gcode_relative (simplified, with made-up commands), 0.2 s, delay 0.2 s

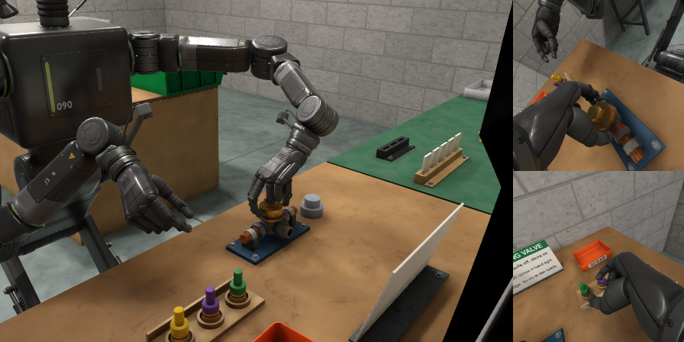R 499 -48 161, 54 54 -64, 71 -71 0, 19, tips 15 23 124, 15 70 125, 6 44 75, -10 40 66, -22 39 59. L 489 204 89, 1 0 -100, 25 97 0, 63, tips 15 -8 125, 24 -86 126, 6 -86 126, -10 -41 66, -21 -39 60. Base. Camera 1042 -486 563, -60 69 -40, 75 66 2

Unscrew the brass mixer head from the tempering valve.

T1 G91 G1 X0.0 Y0.0 Z0.0 A0.0 B0.0 C0.0 S18.9
T2 G91 G1 X0.0 Y-0.3 Z-0.5 A-0.1 B-0.1 C-25.6 S62.9
